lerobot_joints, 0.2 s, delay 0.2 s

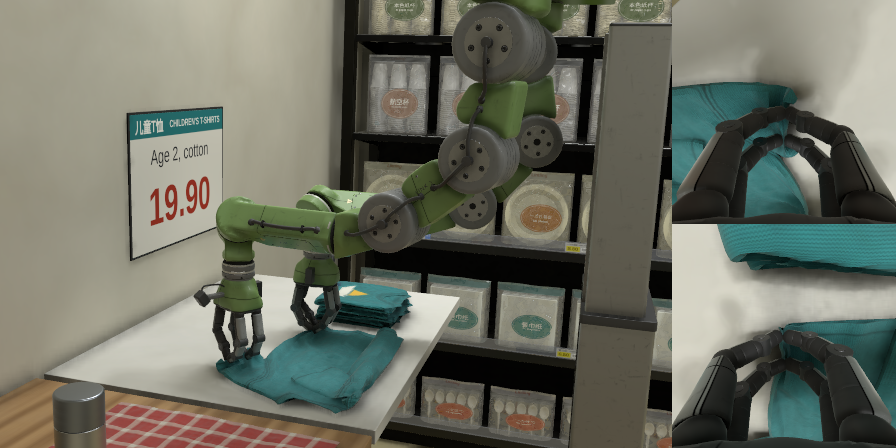R joints -13 -10 39 63 143 112 -24, 466 -113 22, 1 -1 -100, -100 0 -1, 0, tips 18 -8 145, 18 7 144, -18 7 144, -18 -4 143. L joints -10 7 32 51 145 109 -56, 535 120 27, 0 0 -100, 86 -52 0, 0, tips 18 7 144, 18 -5 143, -18 -8 144, -18 8 144. Torso joints 827. Base. Camera -55 1370 544, 30 -93 -19, -95 -31 3
{"right_j1.pos": -12.8, "right_j2.pos": -10.2, "right_j3.pos": 39.4, "right_j4.pos": 63.1, "right_j5.pos": 142.9, "right_j6.pos": 111.6, "right_j7.pos": -23.7, "right_grip.pos": 0, "right_thumb_x.pos": 18.3, "right_thumb_y.pos": -8.3, "right_thumb_z.pos": 144.5, "right_index_x.pos": 18.4, "right_index_y.pos": 6.9, "right_index_z.pos": 143.8, "right_middle_x.pos": -18.4, "right_middle_y.pos": 6.7, "right_middle_z.pos": 144.2, "right_ring_x.pos": -18.4, "right_ring_y.pos": -3.9, "right_ring_z.pos": 142.8, "left_j1.pos": -9.7, "left_j2.pos": 6.8, "left_j3.pos": 31.9, "left_j4.pos": 50.9, "left_j5.pos": 145.2, "left_j6.pos": 108.6, "left_j7.pos": -56.3, "left_grip.pos": 0, "left_thumb_x.pos": 17.9, "left_thumb_y.pos": 6.9, "left_thumb_z.pos": 144.0, "left_index_x.pos": 18.4, "left_index_y.pos": -5.0, "left_index_z.pos": 142.8, "left_middle_x.pos": -18.4, "left_middle_y.pos": -7.6, "left_middle_z.pos": 143.6, "left_ring_x.pos": -18.4, "left_ring_y.pos": 7.7, "left_ring_z.pos": 143.7, "t1.pos": 826.8, "forward.pos": 0.0, "left.pos": 0.0, "turn_left.pos": 0.0}

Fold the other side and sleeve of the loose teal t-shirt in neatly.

{"right_j1.pos": -12.9, "right_j2.pos": -12.4, "right_j3.pos": 40.9, "right_j4.pos": 65.6, "right_j5.pos": 142.4, "right_j6.pos": 112.6, "right_j7.pos": -24.0, "right_grip.pos": 0, "right_thumb_x.pos": 18.4, "right_thumb_y.pos": 17.4, "right_thumb_z.pos": 127.7, "right_index_x.pos": 18.4, "right_index_y.pos": -28.4, "right_index_z.pos": 118.7, "right_middle_x.pos": -18.4, "right_middle_y.pos": -29.2, "right_middle_z.pos": 117.9, "right_ring_x.pos": -18.4, "right_ring_y.pos": 29.1, "right_ring_z.pos": 118.7, "left_j1.pos": -9.7, "left_j2.pos": 4.5, "left_j3.pos": 35.1, "left_j4.pos": 53.1, "left_j5.pos": 142.9, "left_j6.pos": 113.0, "left_j7.pos": -56.6, "left_grip.pos": 0, "left_thumb_x.pos": 18.3, "left_thumb_y.pos": -17.7, "left_thumb_z.pos": 128.2, "left_index_x.pos": 18.4, "left_index_y.pos": 27.7, "left_index_z.pos": 119.2, "left_middle_x.pos": -18.4, "left_middle_y.pos": 28.2, "left_middle_z.pos": 118.9, "left_ring_x.pos": -18.4, "left_ring_y.pos": -28.0, "left_ring_z.pos": 119.0, "t1.pos": 826.9, "forward.pos": -0.1, "left.pos": 0.1, "turn_left.pos": 0.0}
